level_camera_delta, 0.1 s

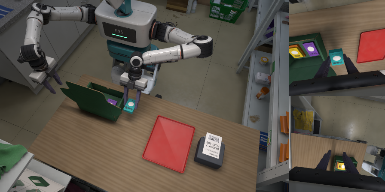R -470 821 591, 1 100 3, 37 -3 93, 48. L -81 885 520, -15 91 -40, 93 -1 -37, 51. Base. Camera 1004, -1 84 54, 100 1 0

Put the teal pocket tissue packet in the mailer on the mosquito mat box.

R500500500500500500500 L448500520501500501498
